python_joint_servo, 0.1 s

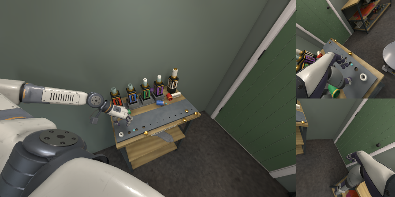R joints -1 142 -33 122 -31 7 162, 427 -456 270, 0 0 -100, 100 0 0, 96, tips 15 -12 123, 21 106 124, 4 106 125, -13 107 122, -28 104 102. L joints 39 102 -73 127 108 -26 -48, 333 351 101, 0 0 -100, -59 81 0, 35, tips 15 -22 124, 23 -71 125, 6 -72 125, -10 -40 66, -21 -39 60. Torso joints 727. Base. Head 32 44. Camera 119 43 642, 61 38 -69, 53 -85 0
right.servo_j([-0.025, 2.474, -0.583, 2.132, -0.544, 0.121, 2.829])
right.gripper.move(0.096)
right.move_thumb(0.015, -0.012, 0.123)
right.move_index(0.021, 0.106, 0.124)
right.move_middle(0.004, 0.106, 0.125)
right.move_ring(-0.013, 0.107, 0.122)
right.move_little(-0.028, 0.104, 0.102)
left.servo_j([0.675, 1.782, -1.274, 2.214, 1.891, -0.462, -0.843])
left.gripper.move(0.035)
left.move_thumb(0.015, -0.022, 0.124)
left.move_index(0.023, -0.071, 0.125)
left.move_middle(0.006, -0.072, 0.125)
left.move_ring(-0.010, -0.040, 0.066)
left.move_little(-0.021, -0.039, 0.060)
torso.move(0.727)
base.move(0.000, 0.000, 0.000)
head.move(0.559, 0.768)

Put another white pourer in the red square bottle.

right.servo_j([-0.028, 2.475, -0.581, 2.131, -0.543, 0.120, 2.830])
left.servo_j([0.650, 1.807, -1.375, 2.228, 1.951, -0.377, -0.988])
left.move_middle(0.006, -0.072, 0.126)
